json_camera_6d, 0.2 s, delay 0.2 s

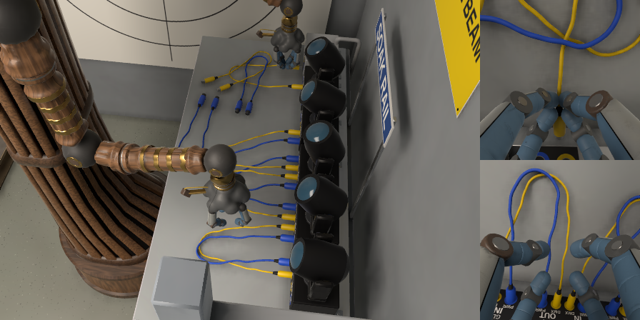R -29 160 1386, 7 56 82, 66 -64 38, 43, tips 0 -31 179, 32 0 179, 1 31 179, -31 0 179. L 184 -395 1907, 0 57 82, -65 -63 43, 8, tips 0 10 179, 12 -3 180, 1 -17 176, -16 0 175. Base. Camera 1391, 2 -57 -82
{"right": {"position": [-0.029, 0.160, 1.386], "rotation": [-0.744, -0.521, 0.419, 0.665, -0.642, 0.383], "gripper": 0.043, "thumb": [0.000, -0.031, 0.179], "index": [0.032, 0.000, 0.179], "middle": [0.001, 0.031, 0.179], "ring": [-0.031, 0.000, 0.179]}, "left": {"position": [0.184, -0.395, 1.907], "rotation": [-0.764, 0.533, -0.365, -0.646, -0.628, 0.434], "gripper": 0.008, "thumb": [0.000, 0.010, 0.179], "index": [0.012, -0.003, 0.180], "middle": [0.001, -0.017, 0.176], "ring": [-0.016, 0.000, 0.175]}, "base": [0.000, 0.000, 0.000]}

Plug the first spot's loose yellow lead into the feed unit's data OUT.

{"right": {"position": [-0.031, 0.160, 1.385], "rotation": [-0.744, -0.521, 0.419, 0.665, -0.642, 0.382], "gripper": 0.043, "thumb": [0.000, -0.031, 0.178], "index": [0.032, 0.000, 0.178], "middle": [0.000, 0.031, 0.179], "ring": [-0.031, 0.000, 0.179]}, "left": {"position": [0.175, -0.420, 1.892], "rotation": [-0.781, 0.539, -0.316, -0.620, -0.612, 0.491], "gripper": 0.000, "thumb": [0.000, 0.004, 0.176], "index": [0.002, 0.000, 0.175], "middle": [0.000, -0.015, 0.175], "ring": [-0.016, 0.000, 0.175]}, "base": [0.000, 0.000, 0.000]}
